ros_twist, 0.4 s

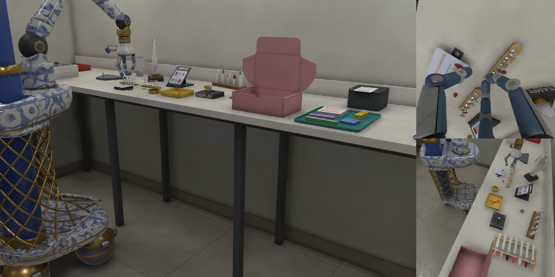R 481 -211 866, 0 -1 -100, 95 -32 0, 20, tips 0 -36 146, 8 4 147, -7 4 147. Base. Camera -1387 -1100 1153, 92 23 -30, 24 -97 -1

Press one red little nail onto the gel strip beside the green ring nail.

twist: {linear: {x: 0.088, y: 0.019, z: -0.013}, angular: {x: 0.14, y: 0.46, z: 0.20}}
gripper: {position: 0.019}
thumb: {thumb_x: 0.000, thumb_y: 0.003, thumb_z: 0.000}
index: {index_x: 0.000, index_y: 0.000, index_z: 0.000}
middle: {middle_x: 0.000, middle_y: 0.000, middle_z: 0.000}
cmd_vel: {linear: {x: 0.000, y: 0.000}, angular: {z: 0.000}}
